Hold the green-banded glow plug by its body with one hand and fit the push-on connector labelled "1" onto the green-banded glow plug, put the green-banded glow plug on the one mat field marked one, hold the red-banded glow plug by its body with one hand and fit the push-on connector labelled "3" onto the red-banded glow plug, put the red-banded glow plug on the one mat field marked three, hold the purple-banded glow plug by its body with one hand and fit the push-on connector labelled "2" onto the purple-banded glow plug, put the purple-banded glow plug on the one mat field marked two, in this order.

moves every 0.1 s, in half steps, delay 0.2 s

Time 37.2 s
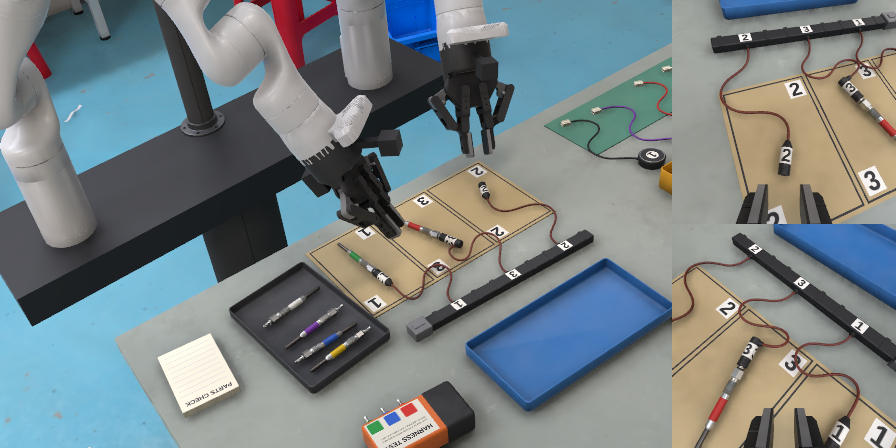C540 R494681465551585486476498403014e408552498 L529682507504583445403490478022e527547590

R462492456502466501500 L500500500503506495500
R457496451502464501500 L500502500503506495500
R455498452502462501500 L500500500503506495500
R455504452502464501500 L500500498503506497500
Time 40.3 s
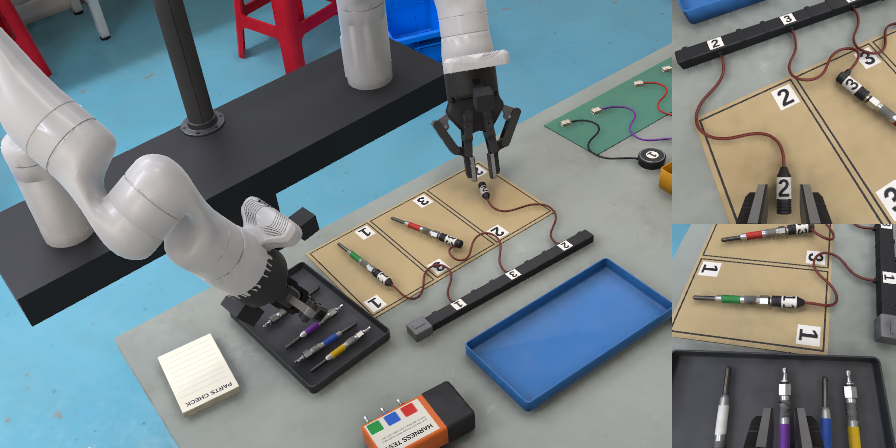C540 R468687436538586534566500425014e382574443 L530688498504587451400500491022e525550577

R505510505 L500512494
R503506503 L499506494
hold
R500500500
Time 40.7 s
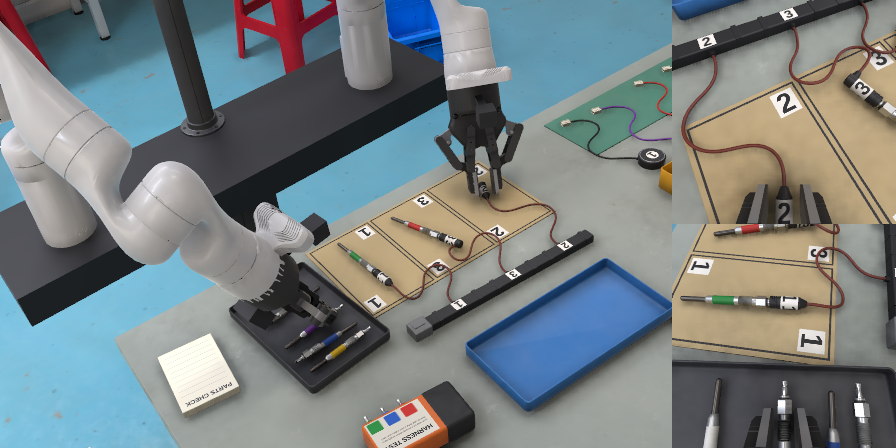C540 R470691438538586533566500425014e384576442 L530692495504587451400500491022e525553572

R502500500500500500486 L502500501500500500478
hold
R500502500 L500502500
hold
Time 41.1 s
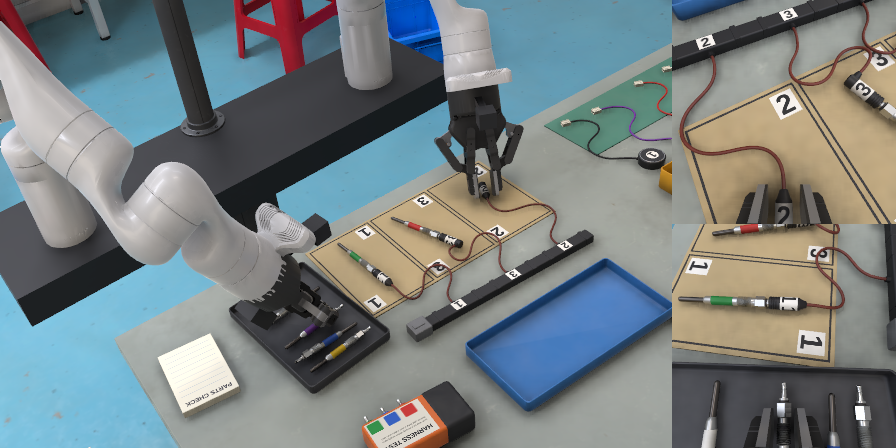C540 R470691438538586533566500425014e384576442 L531692495505587451400500491022e525553572

hold
hold
hold
hold
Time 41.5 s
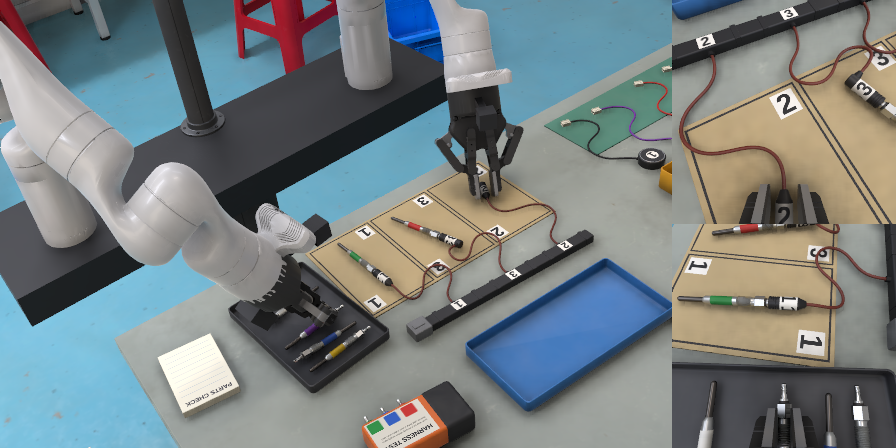C540 R470692438538586533566500425008e384576442 L531692495505587451400500491013e525553572

hold
hold
R500490500 L500494500
R500476500 L500486500
R504458501500502500500 L502474500498500500500
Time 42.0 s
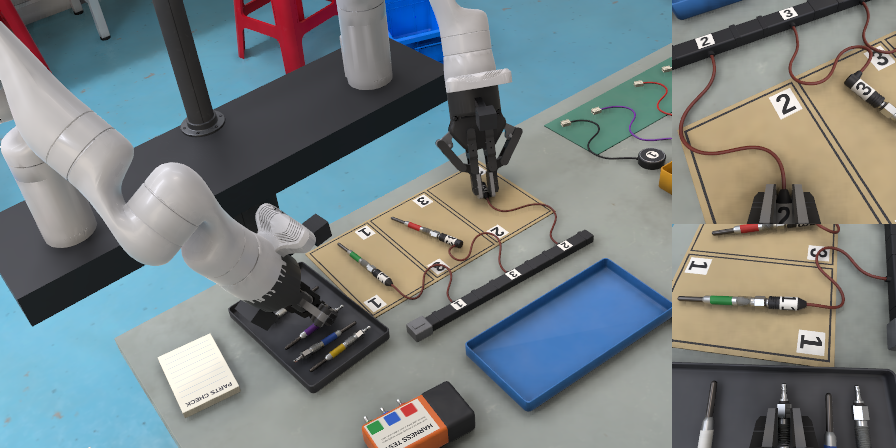C540 R470692438538586533566500425008e384576442 L530692495505587451400500491011e525553572

R508450506502504500500 L501470498499496502500
R518458520506512500500 L503474495496490507500
R527472532509520502500 L504480493492484510500
R538488544513526503500 L508488492489478515500
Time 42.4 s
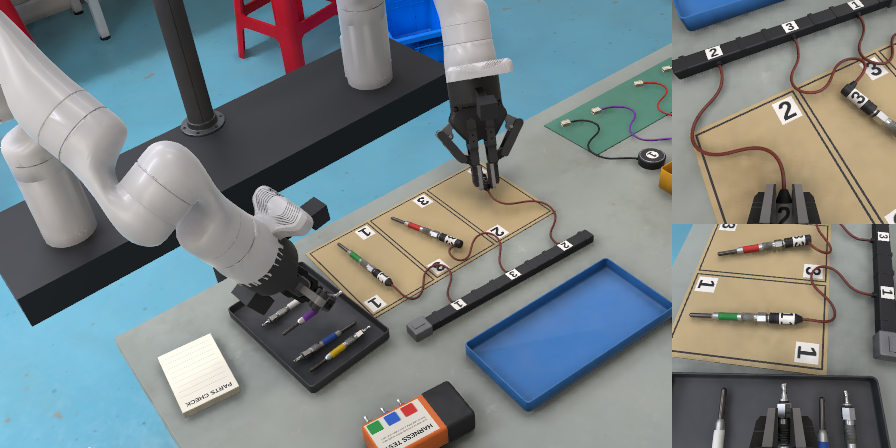C540 R471684439538586534565501424008e383572445 L531687495505587450401499489011e525551576

R543492547513530503500 L505490488489474515500
R544498551515532502500 L507494488490474517500
R544496551515534500500 L508494490487474516500
R543496549515534500500 L510494489487472516500
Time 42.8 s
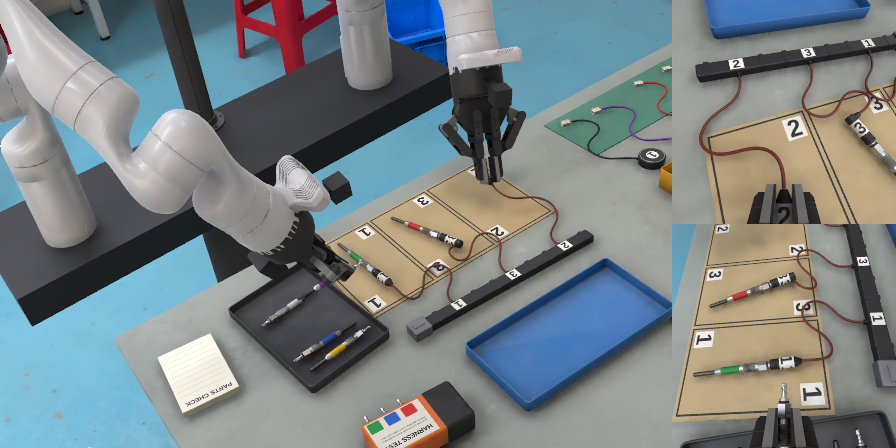C540 R479680448543584534549510413008e386569450 L532684493505583445404488474011e527551579

R543496549515532502500 L508492490488472517500
R543498549515532502500 L507492488488474517500
R543496549513532503500 L508494490487474516500
R543496549513532503500 L508492490487474516500
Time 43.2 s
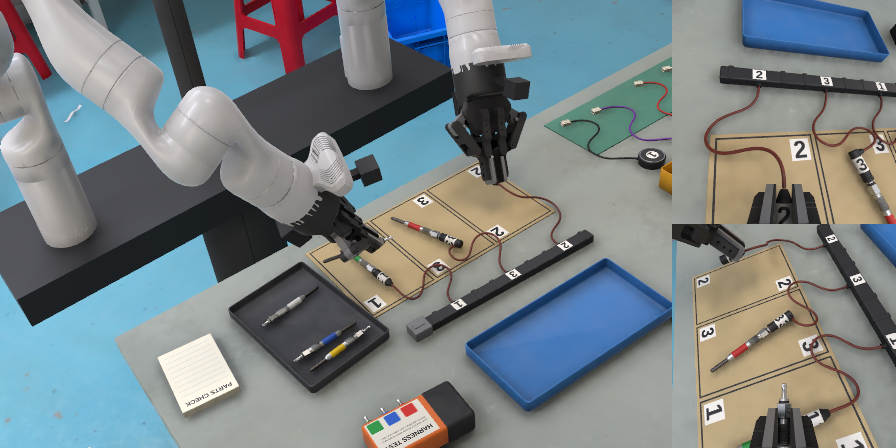C540 R489679459550581532525522406008e391566455 L534682490506579439414473456011e531552580

R544496551515532500500 L510492489488472517500
R541496549515532500500 L509492487488474517500
R543496549515532502500 L507492488489474515500e518510499
R544496551515532502500 L510494489489472515500e516510498
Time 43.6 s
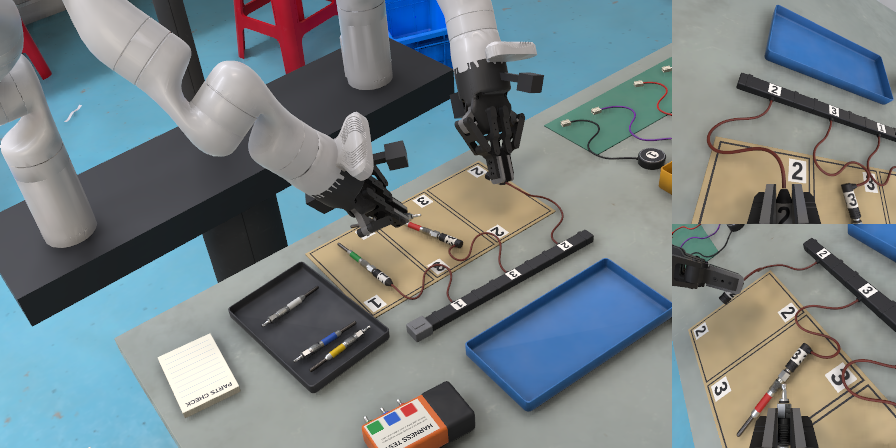C540 R498679470555579528501533406008e396564461 L536681488510574433430458443011e535554581

R543498549513532503500 L508494490488474517500e513510495
R543496547513532503500 L506492490488474517500e511510495
R542498545513528503500 L504494491489476515500
R541502531509522502500 L498500492492482510500
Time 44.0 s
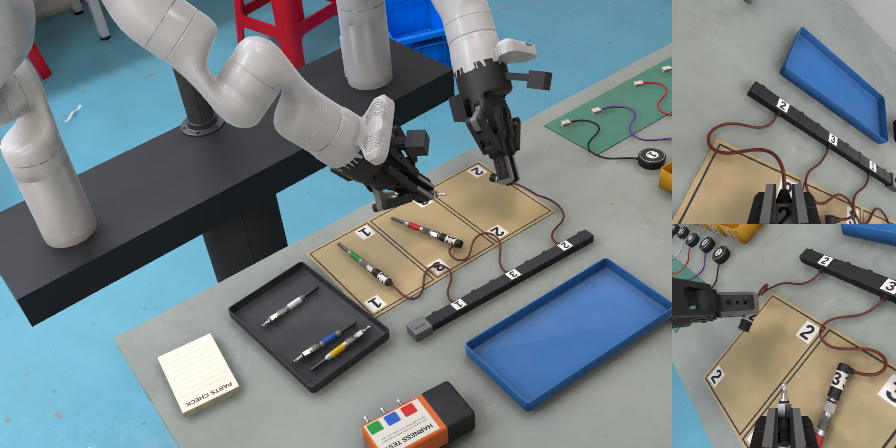C540 R508678481560577522477543413008e404562469 L538679485515570430449444434011e538556580

R539504517506516500500 L493502496495488505500
R528504505 L489502499497494503500
R516506498 L489504499
R508504498
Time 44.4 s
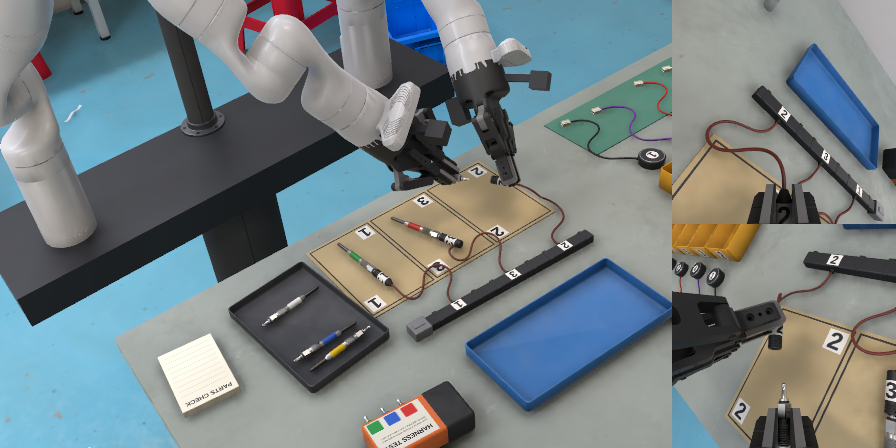C540 R517678488562576518462550422008e411562477 L537678484519567428464436432011e540558578

hold
hold
hold
L500500500
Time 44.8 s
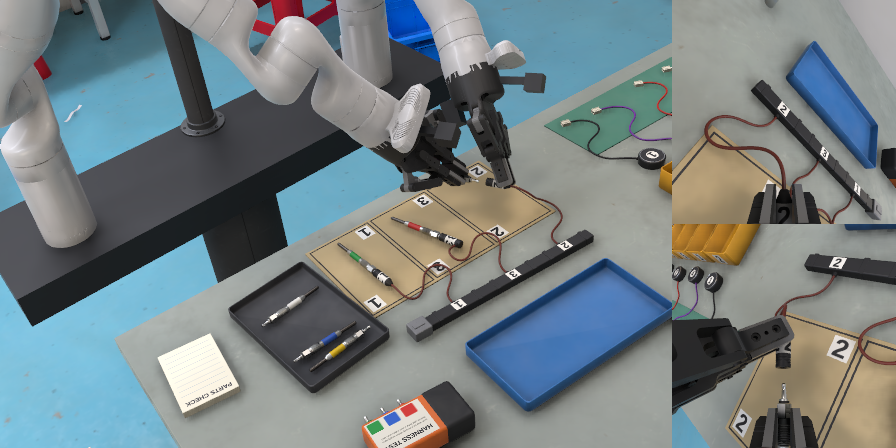C540 R520679488563576517461550423008e413564477 L536679484519566428465436432011e540558577

hold
R500498498
hold
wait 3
R498500500500500498500 L495500503500498502500
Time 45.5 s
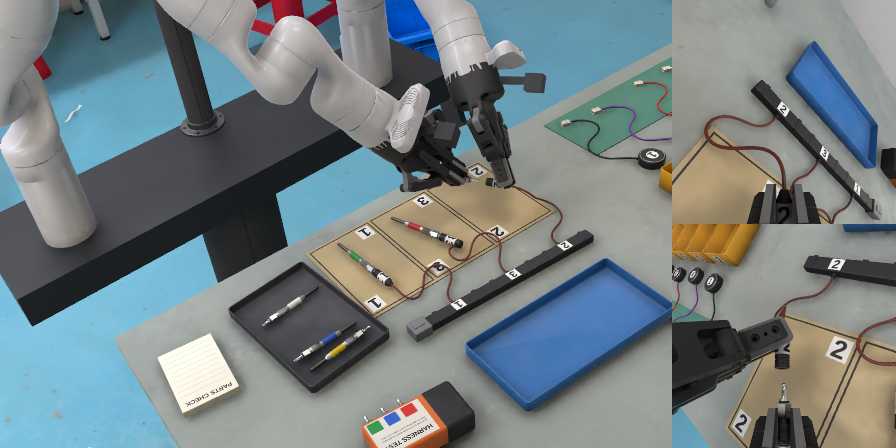C540 R520679488563576517461550422008e413563477 L536679484519566428465436432011e540558577

L487502505
L487500505
R500500502500502500500 L491500504
R502498500 L491502504502502501500
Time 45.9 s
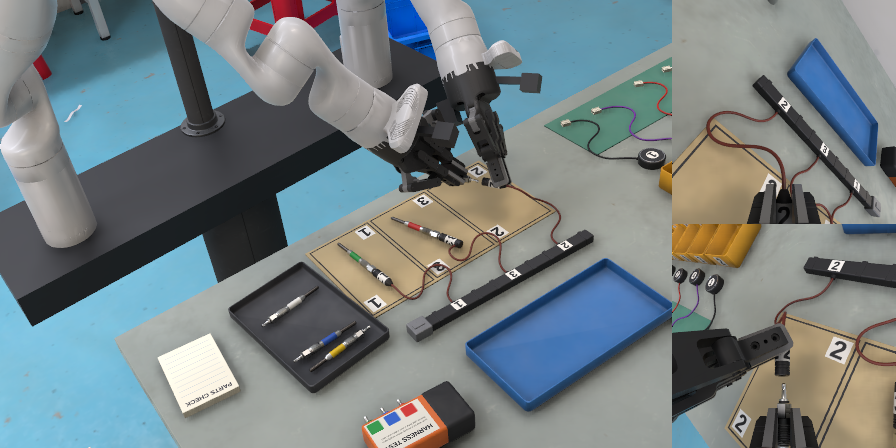C540 R519679488563575517462550422008e412564476 L534679484519567428466436432011e539558577

R503496497498500499500 L486504503
R504494491 L486502503
R506494490500502498500 L483504506502502501500
L485504506
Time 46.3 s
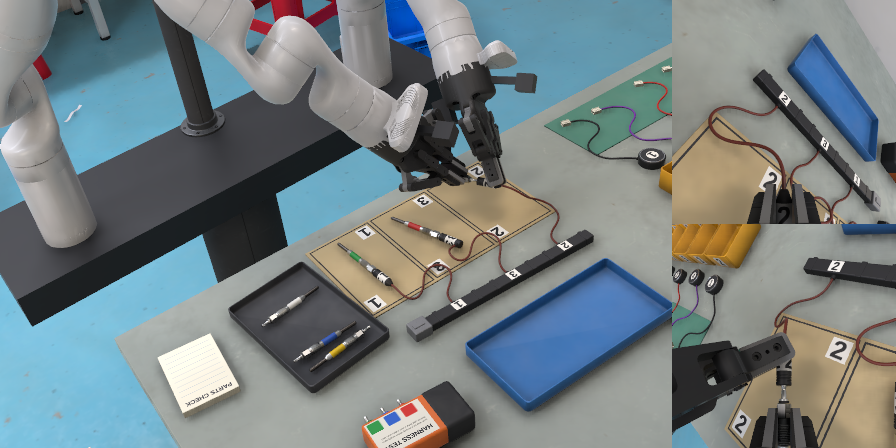C540 R519679488563576517461549422008e412563477 L533679485519567428466436431011e538557576

R508494490
hold
hold
R508494490497504495500 L484506504
R507494488498506490500 L481508505501504504500
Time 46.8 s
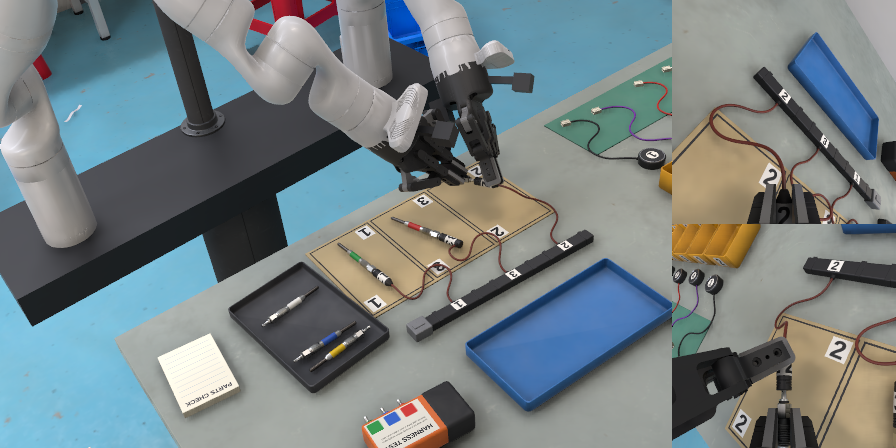C540 R519679488563576517461550422008e412563477 L532679485519567428466436431011e537557576

R507496488509506487500 L479510507490506509500e560534510
R509496485521504484500 L482508509479504514500e605566515
R508496483527502483500e454578367 L481508507471504518500
R508496482530502480500e446600361 L479504505468504518500
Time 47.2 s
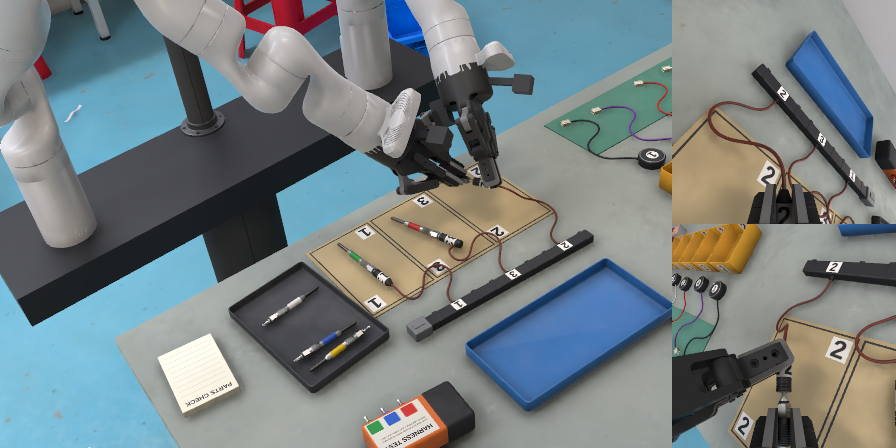C540 R519679488567571519462555426008e410566469 L532680486516564425468432435011e542560576

R508498483532504480500e442624360 L479504507468504520500
R508496482534504479500 L479504505468506520500
R510498481534504479500 L479502505466506519500
R510498483532504480500 L479504507468504518500e587656527
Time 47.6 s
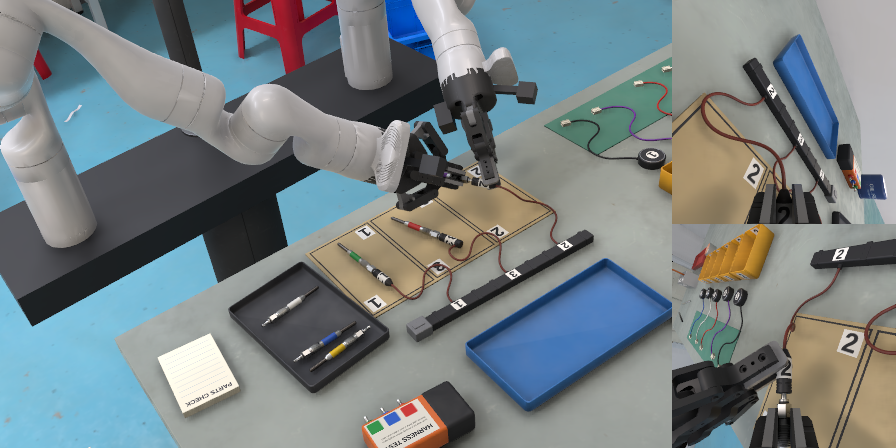C540 R518680487575557534469575441008e400584443 L531680486509546412477415453011e567581580

R510496483512506489500 L477502508486504510500e532566504
R512494483486506501500 L477500506513504495500e458432471
R511490487470504512500 L475498506530506488500e417362465
R513492486465504515500 L473502507536506487500e401356475
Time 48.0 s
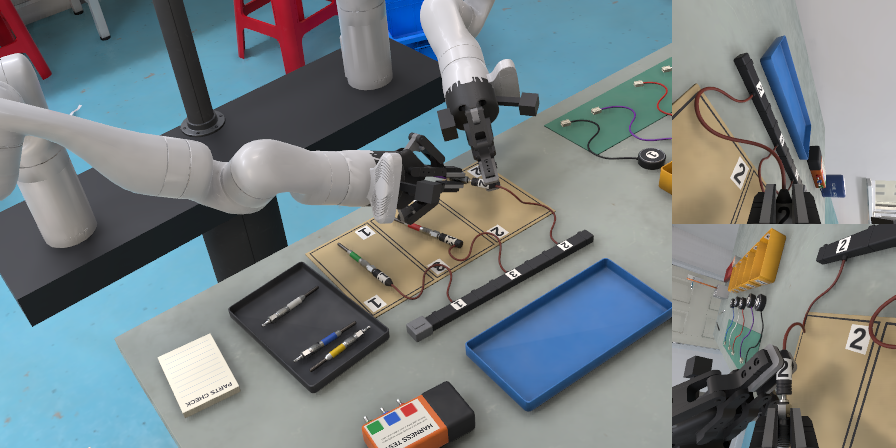C540 R518680487579545542476585453008e391607427 L531681486507533406484407467011e582605584

R514490488465504515500 L475502506538506486500e393368484
R514488488465504515500 L473502507538506486500e385380488
R515486488465504515500 L473502509534506487500e384396488
R515486488468504512500 L473502509532506488500e375410488
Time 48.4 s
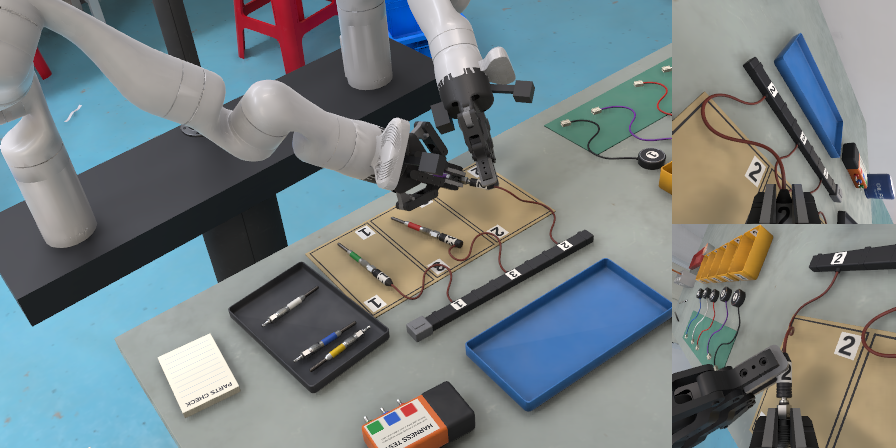C540 R518680487573563529467568435008e400583444 L531680486513553416473421445011e562577578

R515484488473504509500 L477500506527506491500e388430489
R512486489 L484498504514504497500e435462498
R511492495494502500500 L493498504504502501500e480488503
R506500499498500499500 L499500502502500501500e499498502
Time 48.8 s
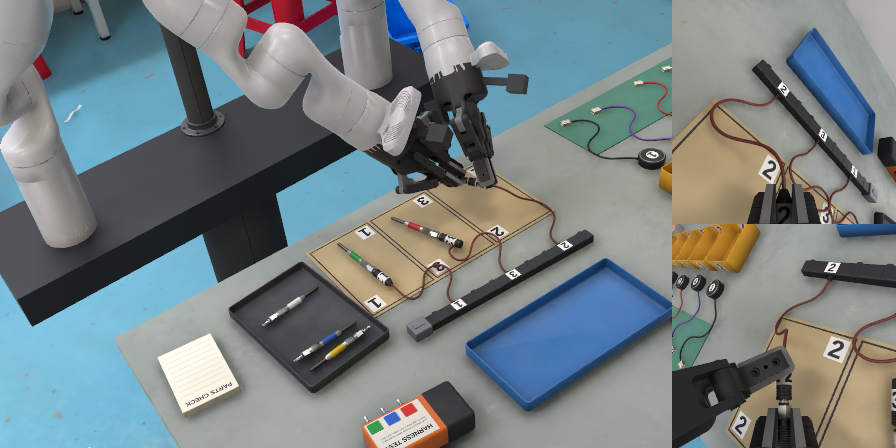C540 R519679488566574515461550423008e411564473 L530679486519567428466436432011e537558575

R503502503500498500500e499506490 L502498501500500500500e501498504
R498506507502498501500e499506490 L508496500498498499500e500500502
R496508509 L512494497
R494508510 L512494497
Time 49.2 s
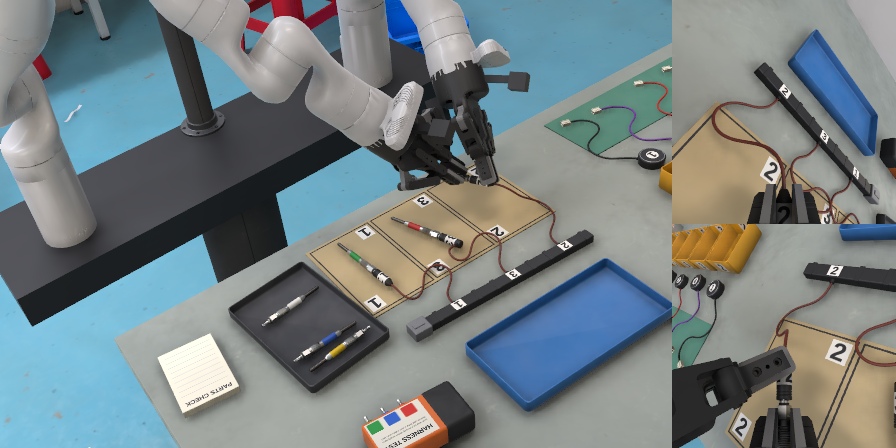C540 R519678488565574514461549422008e411563476 L531679486519567428466436431011e534556575

hold
hold
hold
R497506503500500498500 L505496495
R500502498497502495500 L501498496499500496511
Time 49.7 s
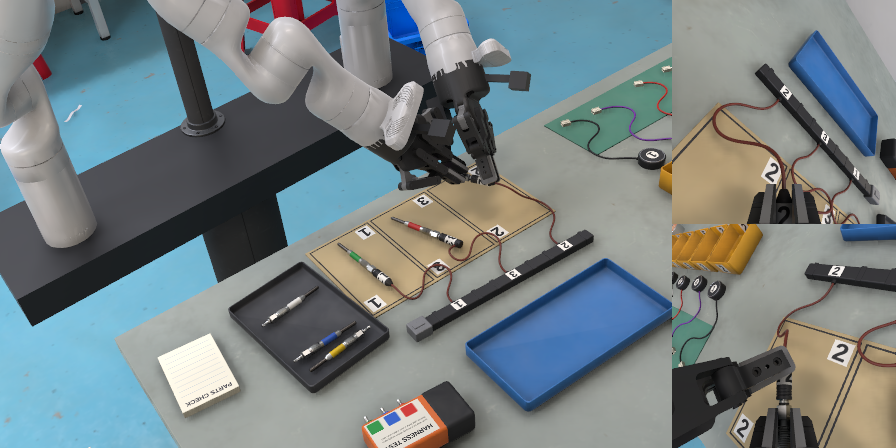C540 R520678488566574514461550423008e411564475 L531679487519567428466436431011e535556576

hold
R500500500500502500500 L500500500
R500500500 L500500500498500500500
R500500500500500500500
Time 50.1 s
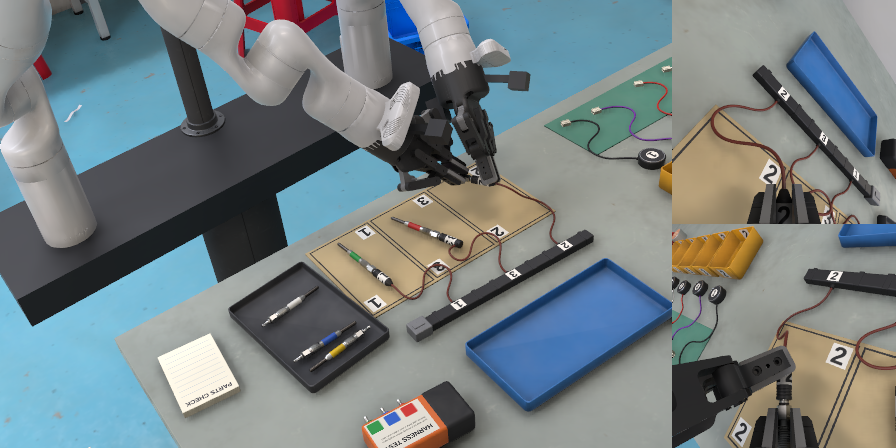C540 R520678488568572512462550422008e410565471 L531679486519567428465436431011e534556575

R500500500
hold
L498494509
L496486517
